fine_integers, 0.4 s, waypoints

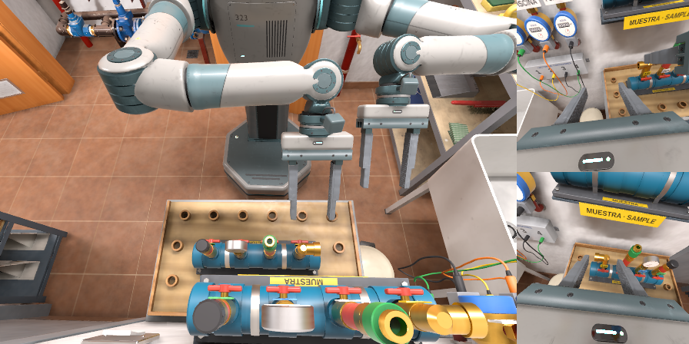R 674 130 267, 73 3 -68, 4 -100 0, 66. L 595 293 256, 79 2 -61, 3 -100 1, 76. Base. Camera 835 49 796, -43 -6 -90, -5 100 -4
67434,12990,26684,-28675,-532,-12512,6626,59512,29287,25642,-28171,-537,-13809,7571,0,0,0

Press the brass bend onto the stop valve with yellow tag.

66196,12953,27703,-28778,-491,-12357,6626,59569,29296,25588,-28153,-511,-13678,7571,57,24,3
